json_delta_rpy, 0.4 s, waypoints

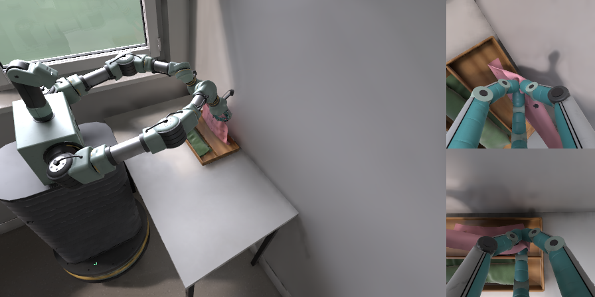R 750 -124 1000, 57 1 -82, -39 -87 -29, 0, tips 0 -5 147, 6 4 148, -8 7 148. L 746 90 974, 57 1 -82, 82 2 57, 2, tips 0 8 147, 7 -6 147, -6 -7 146. Base. Camera 167 -871 1788, 42 53 -73, 85 -52 11

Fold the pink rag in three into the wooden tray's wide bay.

{"right": {"position": {"x": -35.5, "y": -1.9, "z": -43.4}, "rotation": {"roll": -0.1, "pitch": 2.8, "yaw": 0.0}, "grip": 0.08, "thumb": {"thumb_x": 0.0, "thumb_y": 15.8, "thumb_z": -8.9}, "index": {"index_x": -18.1, "index_y": -11.3, "index_z": -13.0}, "middle": {"middle_x": 20.3, "middle_y": -13.4, "middle_z": -13.7}}, "left": {"position": {"x": -36.4, "y": -1.1, "z": -43.7}, "rotation": {"roll": 0.2, "pitch": 3.1, "yaw": 0.0}, "thumb": {"thumb_x": 0.0, "thumb_y": -13.7, "thumb_z": -7.4}, "index": {"index_x": -17.0, "index_y": 11.1, "index_z": -11.0}, "middle": {"middle_x": 14.7, "middle_y": 11.7, "middle_z": -9.9}}, "base": {"forward": 0.0, "left": 0.2, "turn_left": 0.0}}
